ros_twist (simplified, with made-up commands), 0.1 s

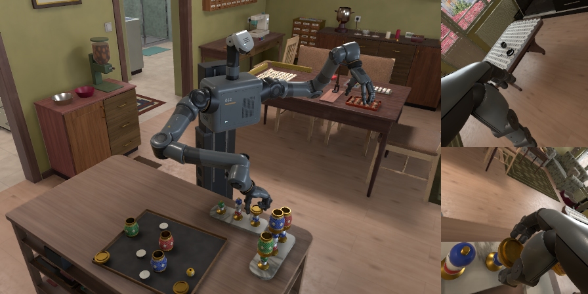R 538 -161 101, 1 -1 -100, 5 100 -1, 59, tips 16 9 124, 27 84 125, 6 85 125, -13 40 66. L 422 462 445, 0 0 -100, -100 0 0, 96, tips 17 13 122, 29 -106 123, 6 -107 125, -18 -107 121. Camera 1442 -857 1020, -76 43 -49, 49 87 2

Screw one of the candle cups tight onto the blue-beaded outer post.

right_twist: {linear: {x: 0.000, y: 0.000, z: 0.000}, angular: {x: 0.00, y: -0.01, z: 1.90}}
right_gripper: {position: 0.059}
right_thumb: {thumb_x: 0.000, thumb_y: 0.000, thumb_z: 0.000}
right_index: {index_x: 0.000, index_y: 0.000, index_z: 0.000}
right_middle: {middle_x: 0.000, middle_y: 0.000, middle_z: 0.000}
right_ring: {ring_x: 0.000, ring_y: 0.000, ring_z: 0.000}
left_twist: {linear: {x: 0.000, y: 0.000, z: 0.000}, angular: {x: 0.00, y: 0.00, z: 0.00}}
left_gripper: {position: 0.096}
left_thumb: {thumb_x: 0.000, thumb_y: 0.000, thumb_z: 0.000}
left_index: {index_x: 0.000, index_y: 0.000, index_z: 0.000}
left_middle: {middle_x: 0.000, middle_y: 0.000, middle_z: 0.000}
left_ring: {ring_x: 0.000, ring_y: 0.000, ring_z: 0.000}
